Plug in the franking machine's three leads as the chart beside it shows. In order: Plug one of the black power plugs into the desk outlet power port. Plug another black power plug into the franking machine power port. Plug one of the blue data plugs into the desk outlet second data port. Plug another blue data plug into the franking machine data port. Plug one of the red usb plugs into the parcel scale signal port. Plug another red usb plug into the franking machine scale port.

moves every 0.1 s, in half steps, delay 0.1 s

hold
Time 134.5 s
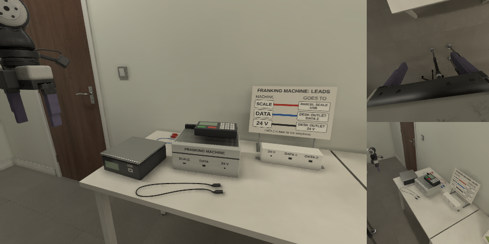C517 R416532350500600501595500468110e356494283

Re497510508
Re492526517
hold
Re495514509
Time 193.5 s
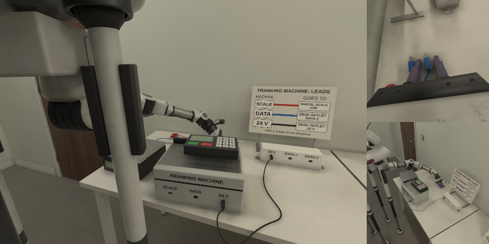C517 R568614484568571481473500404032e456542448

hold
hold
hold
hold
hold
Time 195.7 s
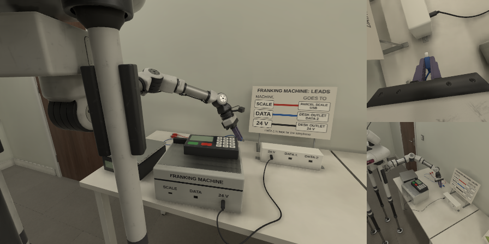C517 R578592458545587479454503411013e467515445

R543500391518524529500
R543504391515524527500
R542506395513520523500
R539508406509514517500
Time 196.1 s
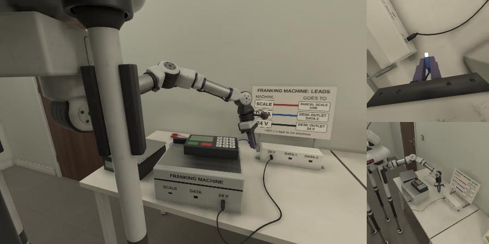C517 R587593435524596484439501421013e486509433

R533508419506510512500
R523508442
R514506466502502501500
R507502485
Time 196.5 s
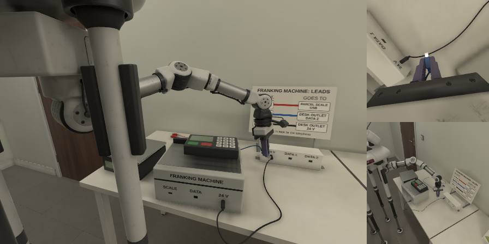C517 R593594420516598486435500424013e498510423

hold
hold
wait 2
B497500500
B489502500
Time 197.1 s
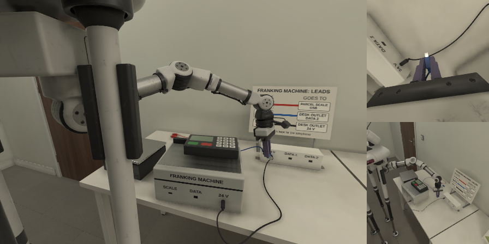C517 R594594419516598486435500424013e499510422

B478505500
B466507500
B456509499
B448511499
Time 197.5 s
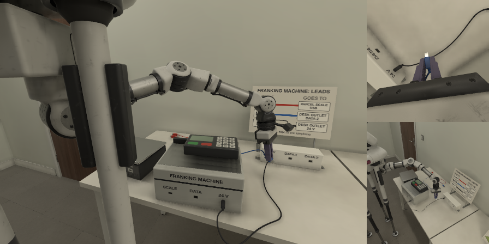C517 R592594409516598486435500424013e497510414

B442513499
B436514500
B433514500
B431514500
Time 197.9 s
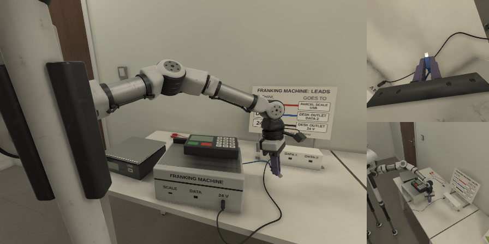C517 R586594384516598486434500425013e492510390

B432514499
B435514499
B440513499
B446511500
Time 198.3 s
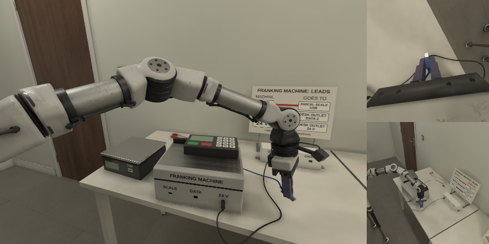C517 R580594355516598486434500425013e486510362

B454510500
B463508500
B473506500
B485503500
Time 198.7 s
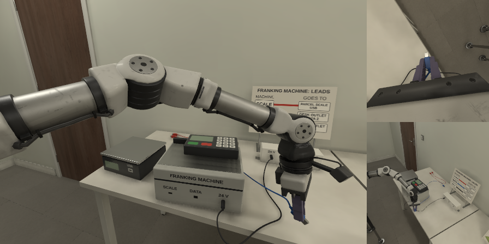C517 R576594337516598486434500425013e482510342

hold
hold
hold
hold
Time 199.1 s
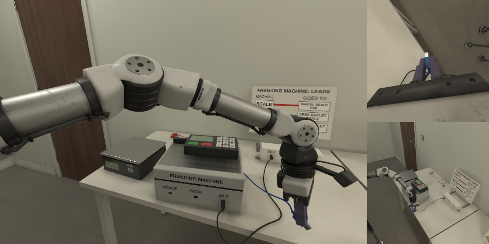C517 R576594335516598486434500425013e481510338

hold
hold
hold
hold
R490498500496494499500
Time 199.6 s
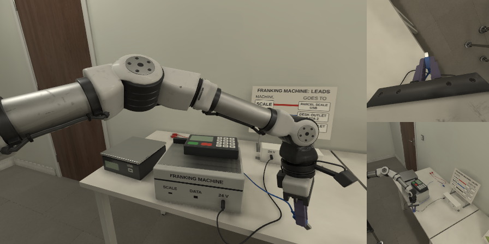C517 R576594335516598486434500425013e481510338

R476498501487484497500
R458496502477472494500
R444494499466460491500
R430492495457448489500
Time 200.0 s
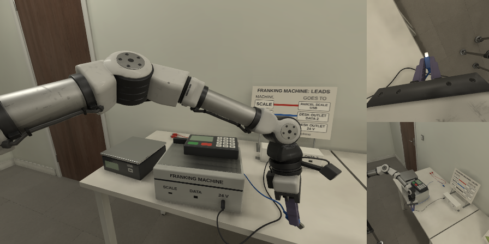C517 R570594335521595478446493416013e475508343

R422488492453442486500
R422484492451438482500
R425482495451438479500
R432484502452440477500
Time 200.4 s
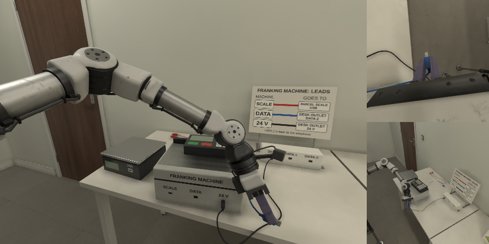C517 R554591334545581462481467407013e451503358

R438488507453440476500e373522538
R444492517455438472500e374542531
R445496525457436471500e361578528
R445496531457436471500
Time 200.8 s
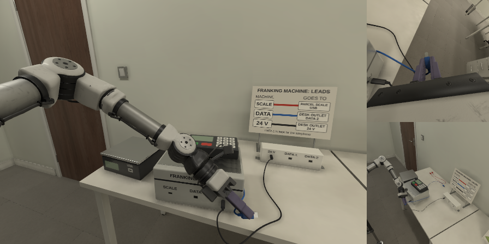C517 R541590337575558466511440421013e424508366

R445494531458438469500
R446492529459438468500
R446488526460438466500
R443486524463438466500
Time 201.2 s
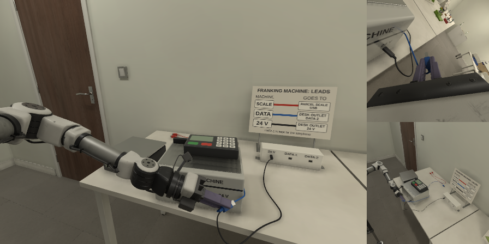C517 R529589344594532492524416452013e394536366

R440488524464440464500
R440490524466440463500
R442492525466442463500
R452496526472452468500e483652318
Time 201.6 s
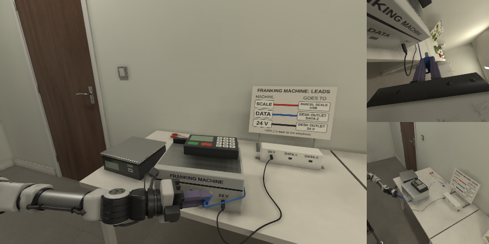C517 R517587349595510529515402485013e372576341

R466500524480464474500e505608348
R481506521488478486500e513562406
R492508514495490493500e510526455
R497508508497496498500
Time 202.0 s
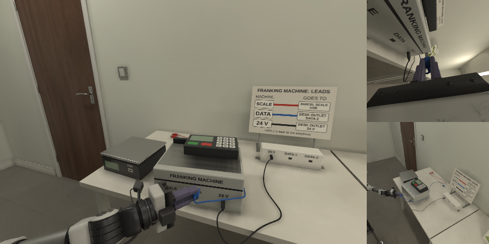C517 R510588354587501550501400499013e371600311

hold
R500500500500500500500
hold
hold
hold
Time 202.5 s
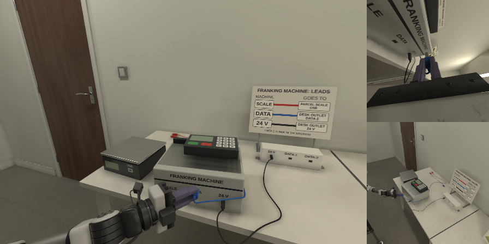C517 R510589354586500550500400500013e372602308

hold
hold
hold
R499500502
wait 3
R500508500
R499518502
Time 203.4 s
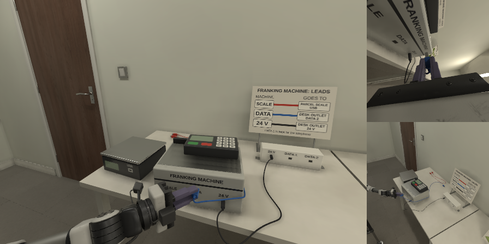C517 R510589355586500550500400500013e371601309

R498532506
R500546510
R500554510
R499558512
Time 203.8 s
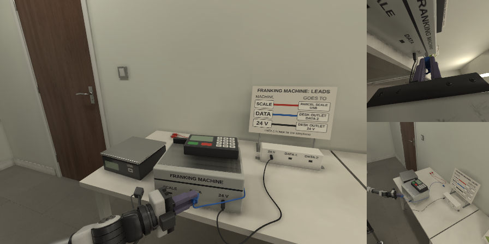C517 R510595356586500550500400500013e372603304

R499556512
R500552510
R501538508
R501524506
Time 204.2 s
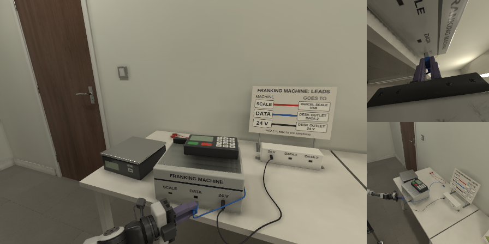C517 R509606358586500550500400500013e375607295

R502512501
hold
hold
hold
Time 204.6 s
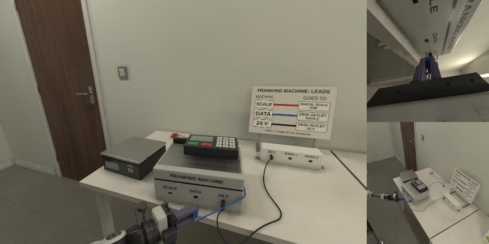C517 R510610359586500550500400500013e376609293

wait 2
R499500502
R498498506502500501500
R496498512
R495496519
R496496525
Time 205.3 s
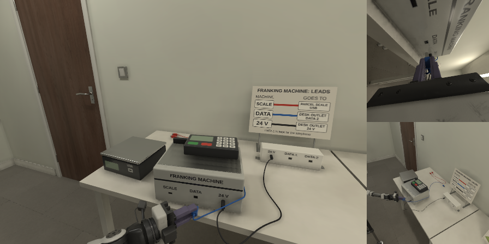C517 R509609360586500550501400500013e376608294

R496494525502500501500
R496496525
R498496522
R502498517
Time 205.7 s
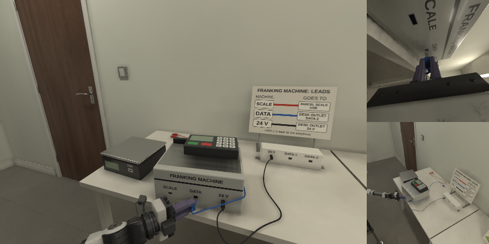C517 R508608365586500550501400499013e375607299

R503500512
R503500512
hold
hold
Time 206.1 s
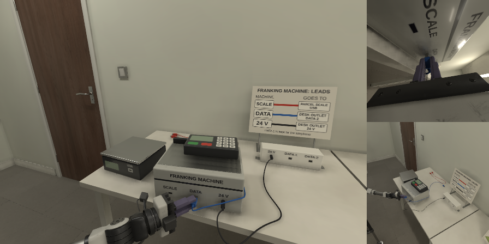C517 R509608367587500550501400499013e376607301

hold
R501500511500496500500
R502500517500494500500
R502500520499490502500
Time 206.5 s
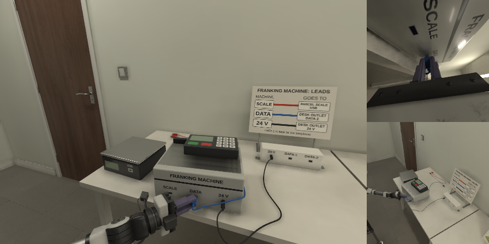C517 R509608368586500550501400499013e376607302

R503500522499490502500
R504500521503496500500
R502502514504502498500
R500502513501506498500
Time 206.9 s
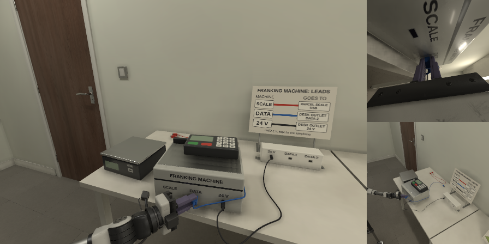C517 R510608369585500552501400499013e378607301

R500502513497506500500
R500502513499500502500e502498507
R502500514502492501500
hold
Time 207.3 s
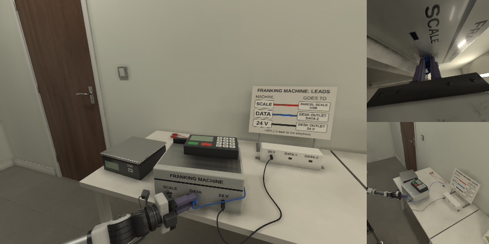C517 R510608369587501549501400500013e376606304

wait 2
R500500510
R499500507500498500500
R499500504
R499500502500500500500
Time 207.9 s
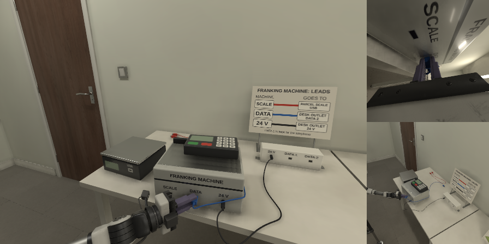C517 R510608369586501551502400499013e377607302

hold
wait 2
R497500500500500500517
hold
hold
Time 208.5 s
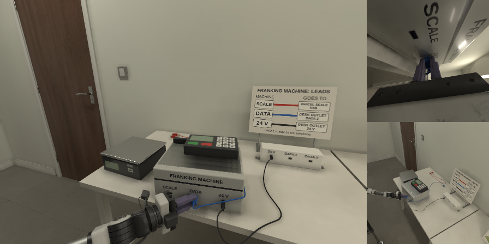C517 R510608369586501550502400500013e377607302

hold
hold
hold
R500500500500500503506
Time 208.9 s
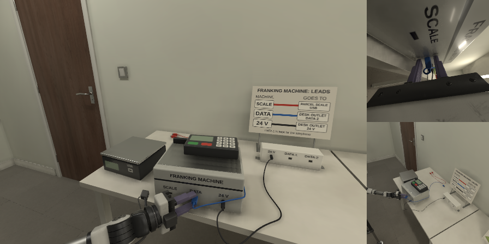C517 R509608369586501550502400500030e377607302

R500502497504500511500
R498504496507500523504
R498504496511500541500
R498504496513502558504
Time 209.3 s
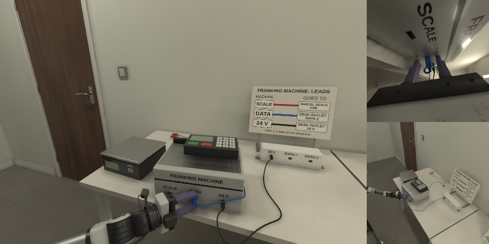C517 R509608369586507551510401497040e374603308

R498502496515506565500
R498502496515508568500
R498504496512510568500e557348647
R498504496507514569500
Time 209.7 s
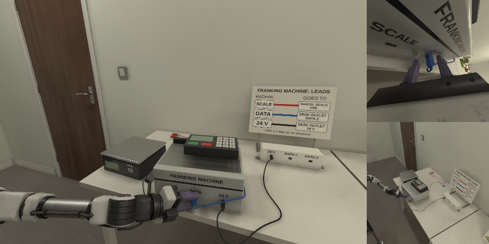C517 R509608369578538550551415486044e373578341

R497502498500516568500
R495500496492516568503e598340580
R495500493488516567500
R495498493484516566500
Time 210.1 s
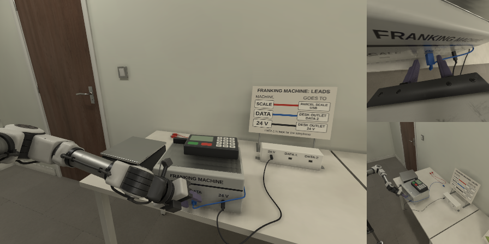C517 R509608368556571543583448478044e391545364

R497496495479512565500
R497494498476508563500
R500494497479504549500
R498496499486502534500e561474497
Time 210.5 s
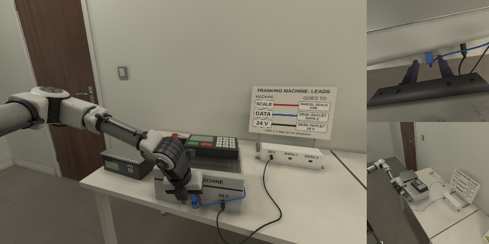C517 R508607367521594529596487474047e412524369

R498500499494500518500
hold
hold
hold
